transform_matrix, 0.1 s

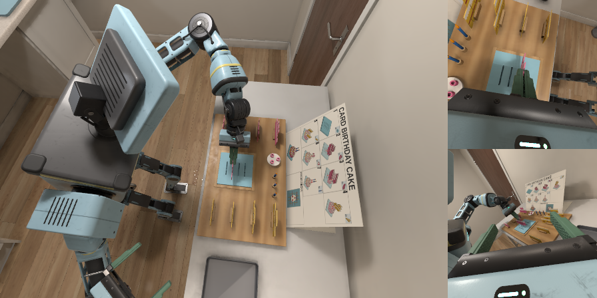R 311 -345 300, 64 77 -7, 74 -64 -22, 110. L 480 28 121, 1 -61 -79, -100 -1 0, 1. Base. Camera 501 -273 898, -7 41 -91, 99 12 -3
right matrix: 0.215 0.739 0.639 0.311 -0.090 -0.636 0.766 -0.345 0.972 -0.222 -0.070 0.300; gripper: 0.110
left matrix: 0.005 -1.000 0.007 0.480 -0.789 -0.008 -0.614 0.028 0.614 -0.002 -0.789 0.121; gripper: 0.001
base: 0.000 0.000 0.000

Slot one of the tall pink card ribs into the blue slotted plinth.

right matrix: 0.215 0.739 0.639 0.311 -0.091 -0.636 0.766 -0.345 0.972 -0.223 -0.070 0.299
left matrix: 0.005 -1.000 0.008 0.480 -0.787 -0.009 -0.617 0.026 0.617 -0.004 -0.787 0.119; gripper: 0.000
